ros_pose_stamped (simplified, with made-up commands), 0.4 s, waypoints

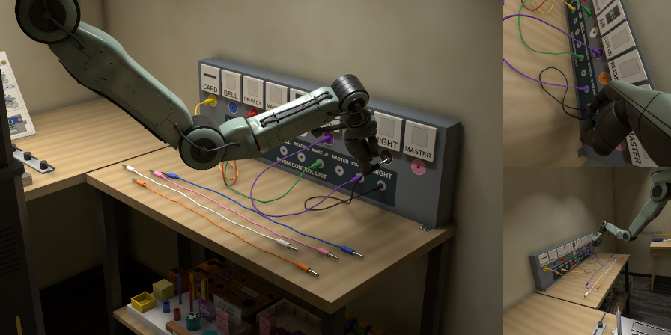R 725 -279 937, 17 -32 -93, 70 71 -11, 0, tips 22 47 129, 25 65 131, 8 53 80, -14 50 71. Camera -502 -1263 1620, 60 70 -39, 76 -66 0
pose: {position: {x: 0.7247, y: -0.2786, z: 0.9369}, orientation: {x: 0.365, y: 0.912, z: -0.120, w: 0.143}}
gripper: {position: 0.0000}
thumb: {thumb_x: 0.0218, thumb_y: 0.0468, thumb_z: 0.1286}
index: {index_x: 0.0247, index_y: 0.0652, index_z: 0.1312}
middle: {middle_x: 0.0083, middle_y: 0.0526, middle_z: 0.0804}
ring: {ring_x: -0.0136, ring_y: 0.0504, ring_z: 0.0715}

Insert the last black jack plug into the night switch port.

pose: {position: {x: 0.7436, y: -0.2629, z: 0.9473}, orientation: {x: 0.235, y: 0.956, z: -0.107, w: 0.141}}
gripper: {position: 0.0002}
thumb: {thumb_x: 0.0229, thumb_y: 0.0523, thumb_z: 0.1260}
index: {index_x: 0.0257, index_y: 0.0592, index_z: 0.1281}
middle: {middle_x: 0.0083, middle_y: 0.0528, middle_z: 0.0816}
ring: {ring_x: -0.0136, ring_y: 0.0499, ring_z: 0.0724}
